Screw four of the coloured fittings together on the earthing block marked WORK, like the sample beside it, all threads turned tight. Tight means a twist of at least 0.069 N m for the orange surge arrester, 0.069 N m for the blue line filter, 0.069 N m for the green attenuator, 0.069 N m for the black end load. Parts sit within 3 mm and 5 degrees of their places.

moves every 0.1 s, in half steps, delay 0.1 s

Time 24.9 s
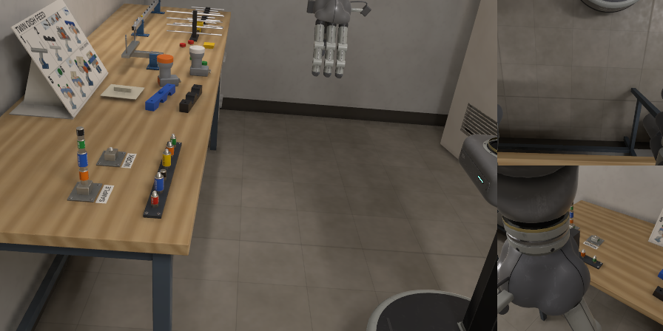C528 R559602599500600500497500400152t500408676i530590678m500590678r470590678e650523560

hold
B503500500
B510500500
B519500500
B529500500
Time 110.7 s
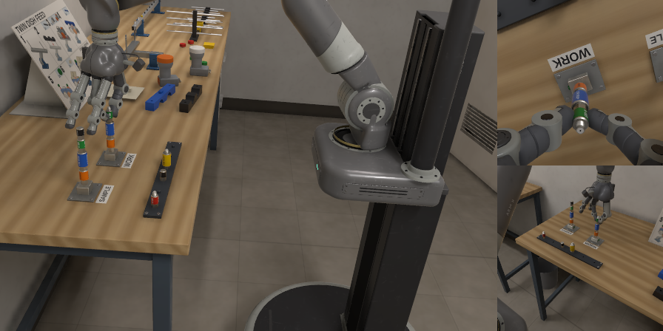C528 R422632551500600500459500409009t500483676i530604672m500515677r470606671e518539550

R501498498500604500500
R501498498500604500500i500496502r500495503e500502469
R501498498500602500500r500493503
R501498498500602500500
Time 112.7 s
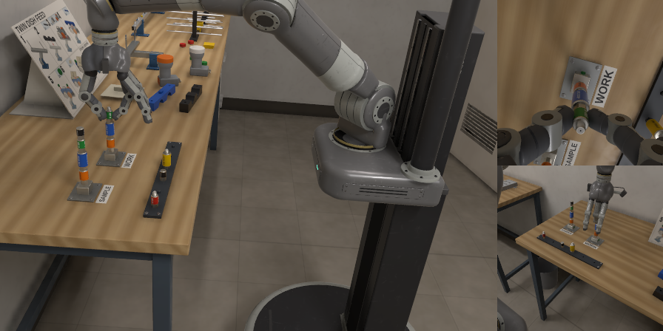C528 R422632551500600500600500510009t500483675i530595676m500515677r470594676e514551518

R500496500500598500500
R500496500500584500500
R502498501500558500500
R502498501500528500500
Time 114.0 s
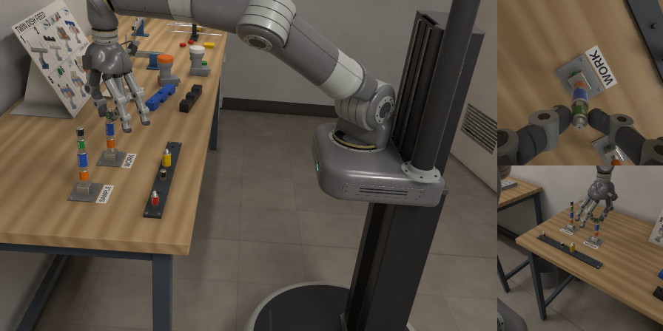C528 R422632551500600500585500447015t500479676i530595676m500518677r470594676e512559510

R503512499500404500500t500491500i500520488m500509501r500517491
R510514495500392500500i500520487r500521488
R519516488500386500500i500515489r500518488
R531518477502386501500i500511492r500513490
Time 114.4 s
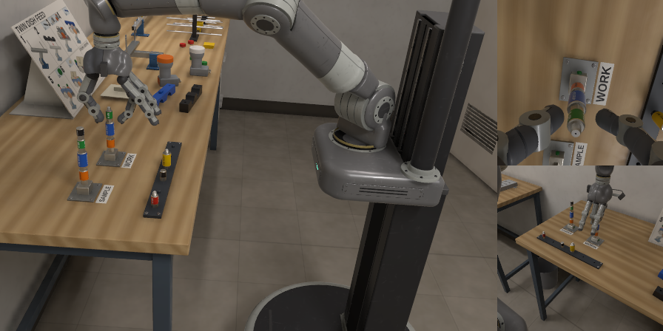C528 R424635550500600500598500519032t500471676i530614665m500527678r470613666e514553515

R545522469500388500500r500508493
R557522460500388500500i500505496
R565522455500388500500
R571524452500386500500
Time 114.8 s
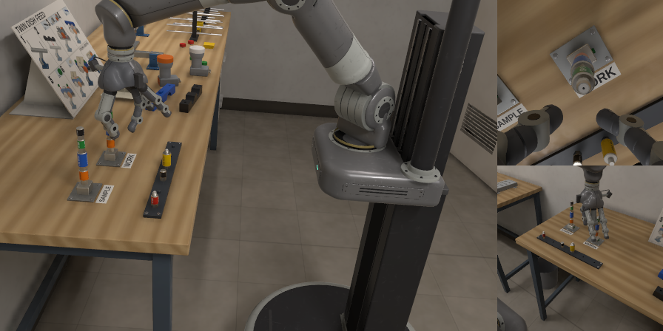C528 R432639544500600500558500582033t500470676i530623658m500527678r470623658e524542519

R571524452500388500500i500501499
R570522451500388500500
R566520454501388498500
R559520461501388498500
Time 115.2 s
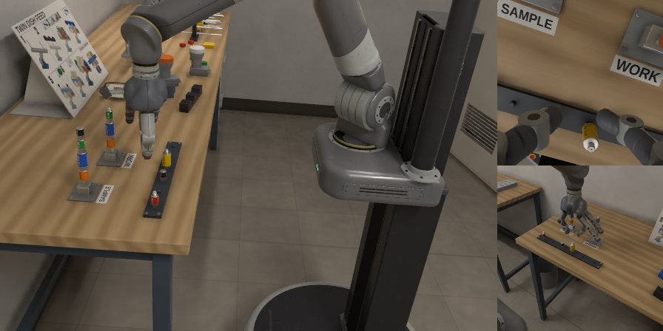C528 R450645532499600500464500593033t500470676i530624657m500527678r470624657e537531525

R546518472499388497500e521484520
R530516481499388497500
R517514487500396500500
R508510495500420500500
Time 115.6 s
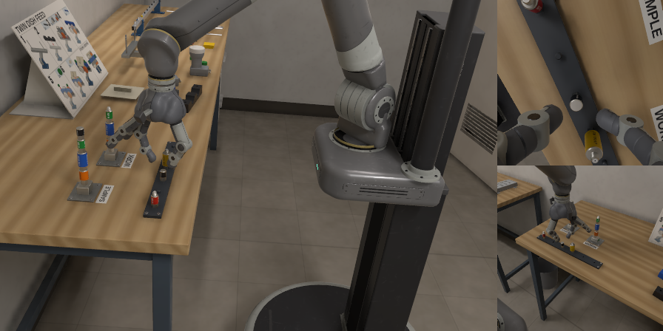C528 R459649526500600500406500533033t500470676i530624657m500527678r470624657e542527530

R503504499498448499500
R500502500498474499500
hold
hold
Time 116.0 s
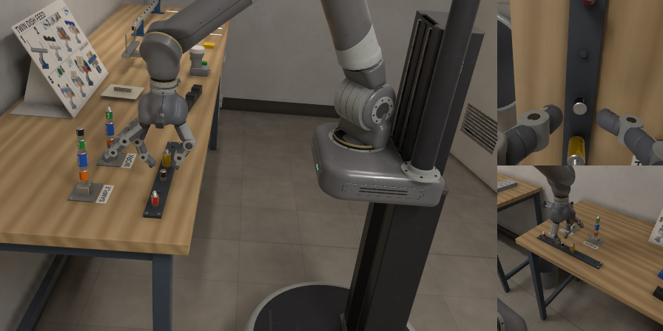C528 R459650526500600500400500499033t500470676i530624657m500527678r470624657e542527533

R500510500
R500520500
R500526500
R500524500t500504500m500496500
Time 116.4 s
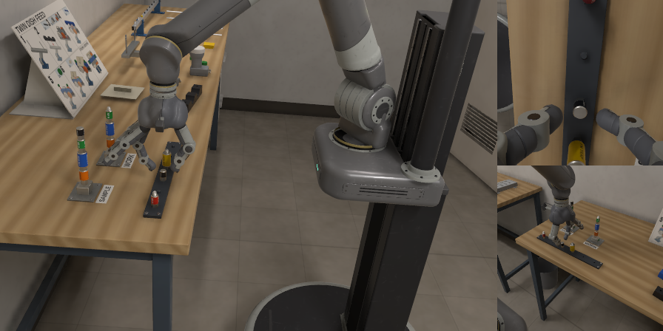C528 R459653526500600500400500499033t500470676i530624657m500527678r470624657e540527533

R501518503t500505500
R500512500m500495500
R500506500t500505500m500495500
R500504500t500505500m500495500
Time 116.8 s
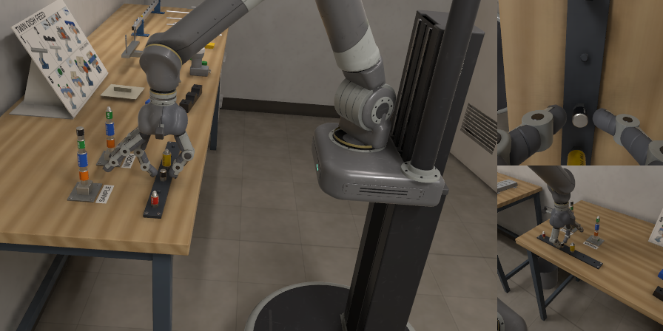C528 R459657526500600500400500499025t500474676i530624657m500523678r470624657e538528532

Rm500495500
R500502500t500504500m500495500
Rt500504500m500495500
Rt500504500m500495500
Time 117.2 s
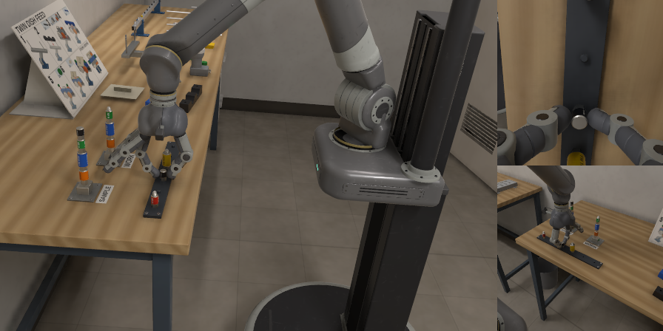C528 R459657526500600500400500499015t500479676i530624657m500517678r470624657e538529532

Rt500501500m500498499
Rt500505498i500496504m500491496r500496503
R500498500500498500500t500509496i500493506m500485493r500493506
R500490500500484500500t500511496i500493506m500483493r500492506
R499480502500464500500t500511496i500492506m500483493r500492506
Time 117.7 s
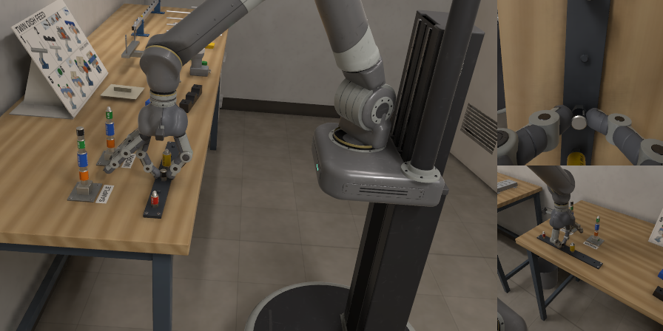C528 R459657526500600500400500499011t500481676i530622660m500515678r470621660e538529532

R495464504500436500500i500492506r500492506
R489448507500414500500i500492506r500492505
R479438515500408500500i500492505r500492505
R469436523500410500500i500492505r500492505
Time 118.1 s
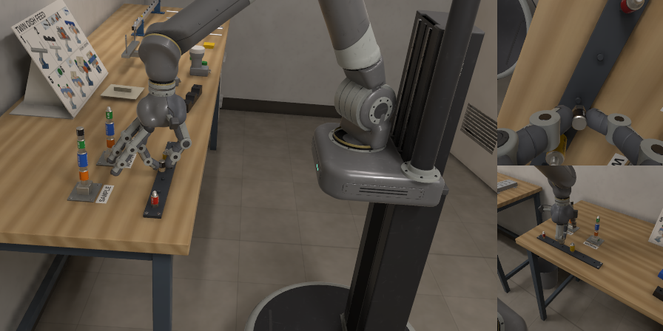C528 R458649526500600499411500455010t500481675i530612667m500515677r470611667e540526536

R459436529501414498500i500492505r500492505
R449434534503418499500i500492505r500492505
R444436538500420500500i500493504r500491504e478508512
R443440540500420500500
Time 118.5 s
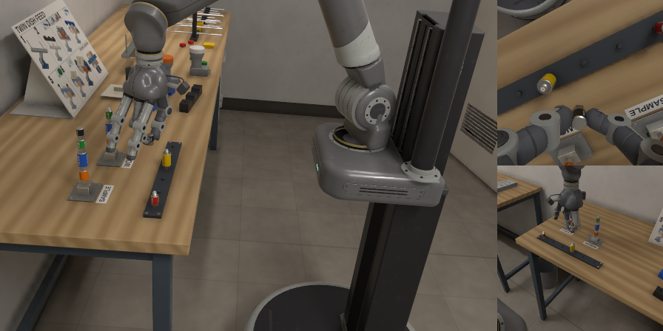C528 R449635533500600500458500409010t500481675i530603673m500515677r470602673e539526542

R442446542500422500500
R440452541500422500500
R441458539500420500500
R444464538502418501500
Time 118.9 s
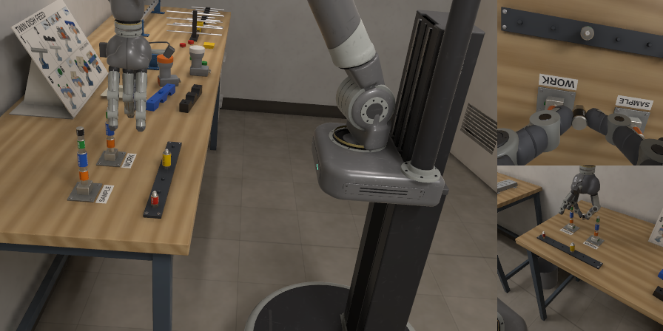C528 R436622541500600500518500402010t500481675i530599675m500515677r470595675e532529546

R448476536502416501500
R455486531500416500500
R471494520500438500500
R487500511499466502500
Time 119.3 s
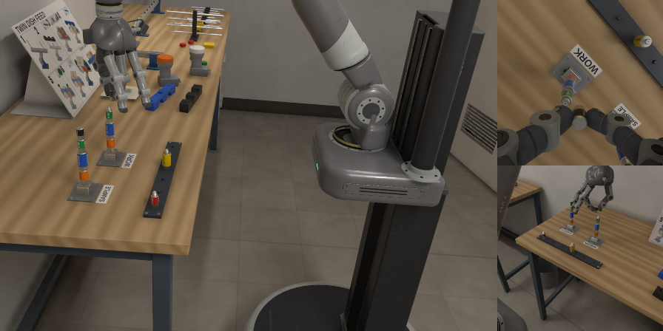C528 R425616549501600500573500432010t500481675i530599675m500515677r470595675e522535551

R493500503499478502500e495506532
R492500505502482501500e493510554
R493500507502490501500e496508542
R497498501499496502500e500502516
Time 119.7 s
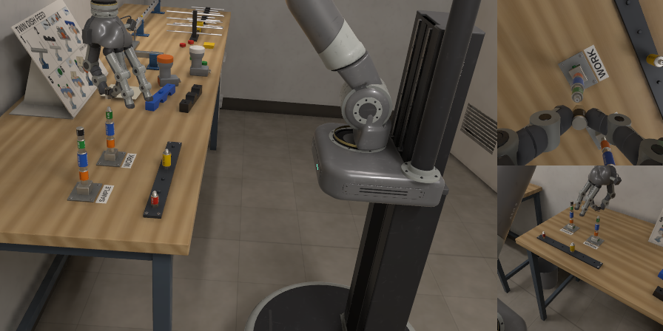C528 R422617551500600500586500449010t500481675i530599675m500515677r470595675e520538558

Re501498503
hold
hold
R502506501
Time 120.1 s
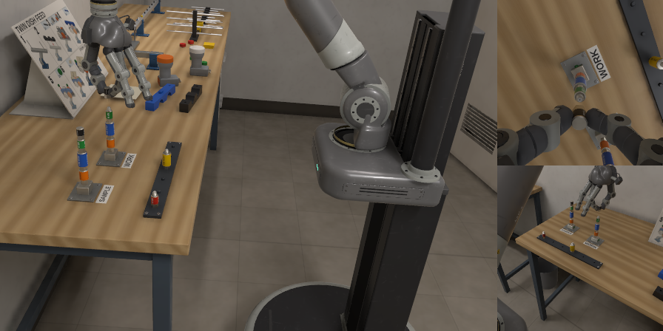C528 R422616551500600500587500451010t500481675i530599675m500515677r470595675e520538560

R502514501
R502522501
R502526501
R502524501
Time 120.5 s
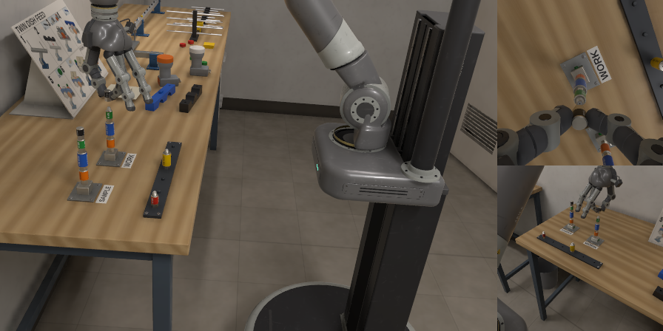C528 R422619551500600500587500451010t500481675i530599675m500515677r470595675e520538561

R502518501
R500512500
R500510500
hold
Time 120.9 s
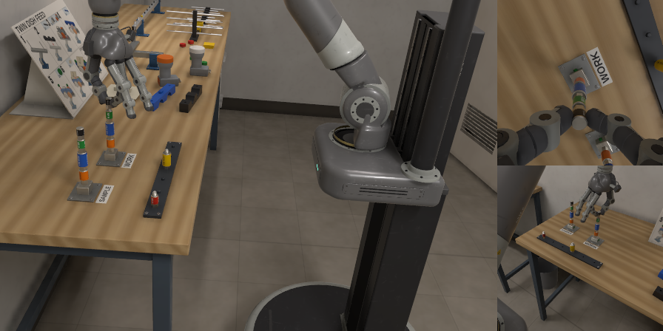C528 R422623551500600500587500451010t500481675i530599675m500515677r470595675e520538561

hold
hold
R500500500500534500500
R500500500500568500500
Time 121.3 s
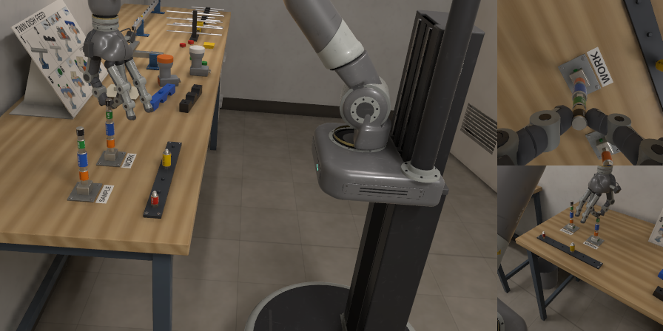C528 R422624551500600500587500451010t500481675i530599675m500515677r470595675e520538561

R500502500500588500500
R500502500500598500500
R500500500500602500500
R500500500500604500500
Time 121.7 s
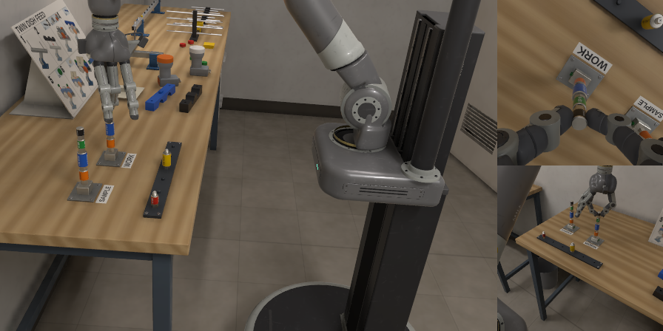C528 R422624551500600500541500409010t500481675i530599675m500515677r470595675e520538558

R500502500500604500500
R498502499500604500500
R498502499500604500500
R500502500500602500500
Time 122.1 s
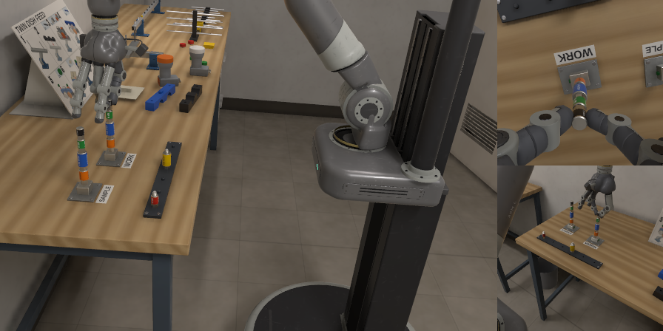C528 R422624551500600500463500407010t500481675i530599675m500515677r470595675e519538553

R500502500498602499500
R499502502498604499500
R499502502500604500500
R500502500500602500500
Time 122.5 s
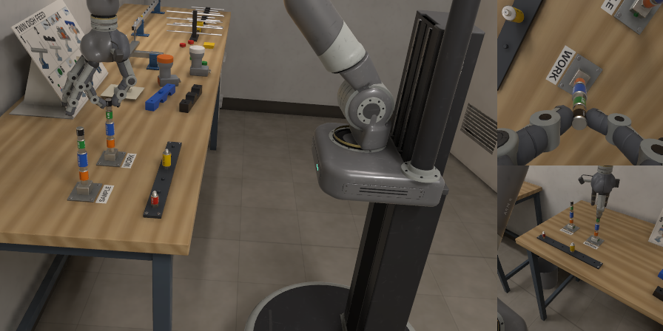C528 R422624551500600500408500461010t500481675i530599675m500515677r470595675e519538549

R500502500500602500500
R499502502500604500500
R499502502500604500500
R502502501500602500500
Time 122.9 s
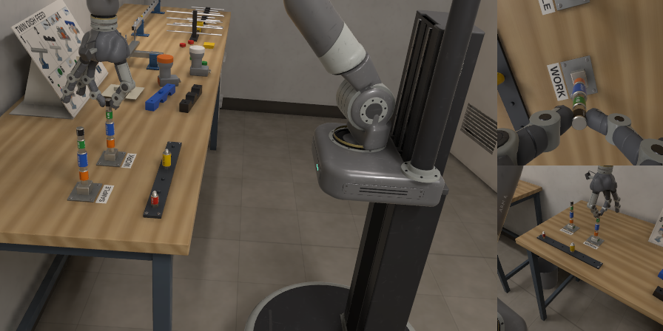C528 R422624551500600500408500539010t500481675i530599675m500515677r470595675e519539545

R502502501500602500500
R502502501500604500500
R500502500500604500500
R500502500500602500500
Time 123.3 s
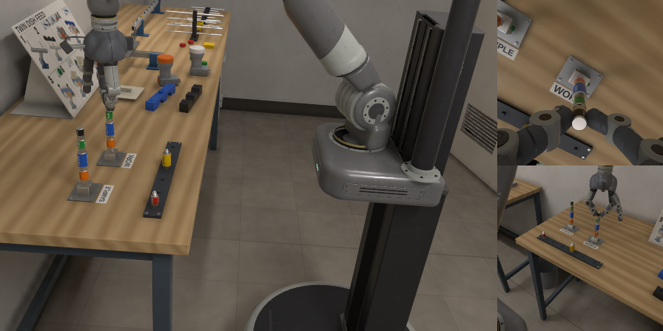C528 R422624551500600500463500593010t500481675i530599675m500515677r470595675e519539540

R502502501500604500500e497510467
R502502501500606500500
R500502500500608500500
R502502501500608500500
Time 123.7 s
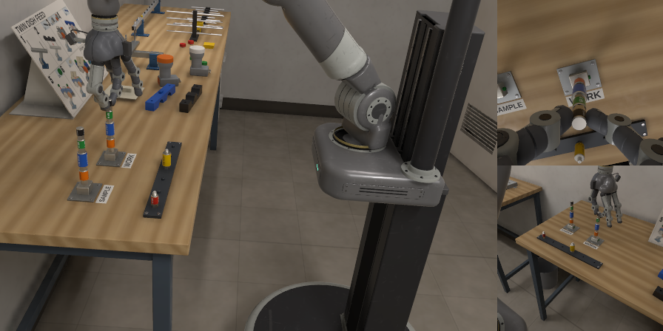C528 R422624552500600500541500591010t500481675i530599675m500515677r470595675e518541533

R502502501500608500500
R500502500500608500500
R500502500500608500500
R500502500500608500500
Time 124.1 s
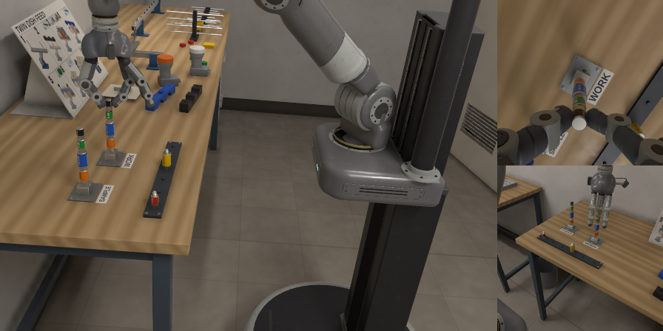C528 R422624552499600500595500530010t500481675i530599675m500515677r470595675e517544527

R501502498500606500500i500499500m500484494r500499501
R501502498500596500500
R500502500500578500500t500508497m500488496e488528467
R500502500498540499500t500503499i500501500m500496499r500500499
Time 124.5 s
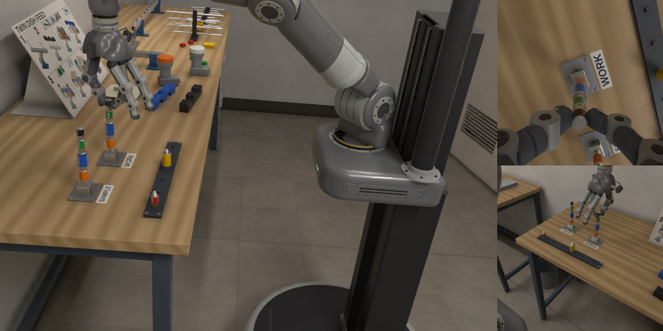C528 R422624551499600500588501453010t500481675i530598675m500515677r470595676e516549519

R500502500500500500500t500499500m500501500
R501502503500462500500t500498500m500502500r500501499
R500502500500432500500t500496500m500503500
R500502500500410500500t500496500m500504500
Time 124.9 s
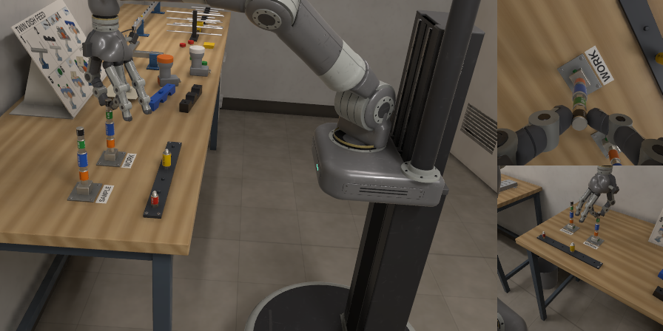C528 R422624551500600500585500448014t500480675i530599675m500517678r470595675e515550518

R500500500500396500500t500496500i500502499m500504500r500502499
R500498500500390500500t500498500i500511494m500504500r500511495
R499498502500392500500i500518489r500515492
R500498500500392500500t500499500i500517488r500520488
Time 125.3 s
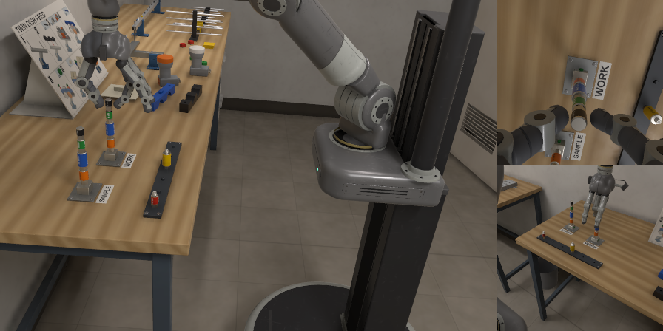C528 R422625551500600500598500521022t500476676i530602674m500521678r470598674e517545525

R500498500500392500500i500510493m500501500
R500498500500392500500i500506495r500511492
R500500500500392500500r500508494
R500500500500394500500i500507494r500506495
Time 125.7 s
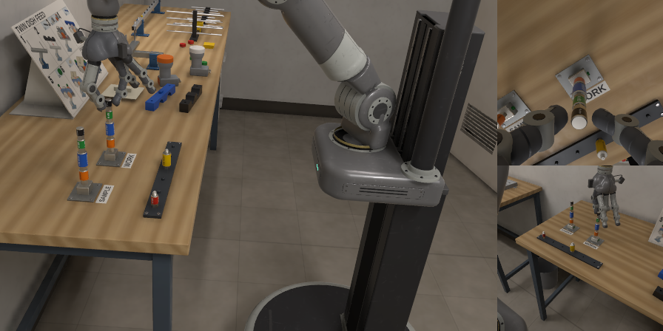C528 R422624551500600500550500587024t500475676i530617664m500523678r470617662e518542532

R500500500500396500500i500506494r500505496
R499500502500398500500
R499498502498398499500
R500500500498398499500i500502499
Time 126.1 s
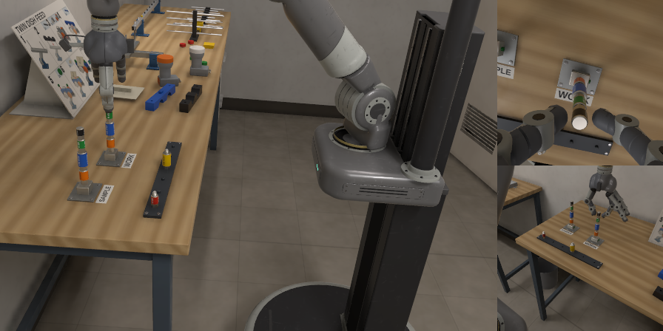C528 R422625551500600501472499596024t500475676i530623658m500523678r470624657e519540538

R500500500500398500500
R500500500500396500500
R500498500500398500500
R500500500500398500500
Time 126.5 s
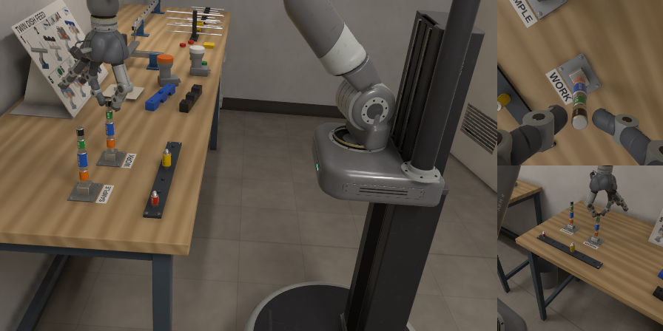C528 R422624551500600500411500546024t500475676i530625657m500523678r470625657e519539544

R500500500500398500500
R500500500500398500500
R502500501500396500500
R502500501500396500500
